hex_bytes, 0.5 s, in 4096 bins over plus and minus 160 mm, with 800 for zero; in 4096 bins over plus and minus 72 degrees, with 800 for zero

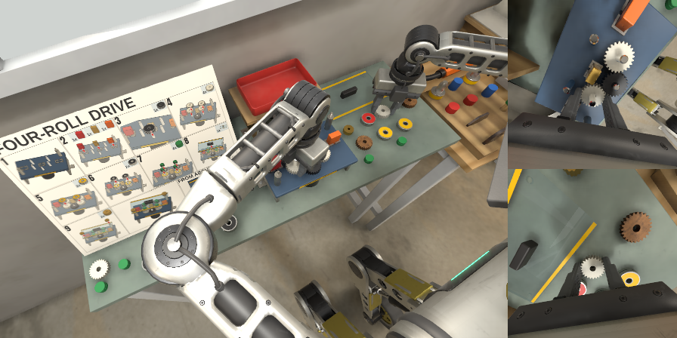R 342 610 502, 0 100 0, 98 0 -19, 39. L 70 550 296, -1 100 0, 67 1 -74, 38. Camera 624, -4 89 46, 100 4 0

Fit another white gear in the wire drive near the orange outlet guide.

8008017F3800800800BD47FE8027F8800800800840
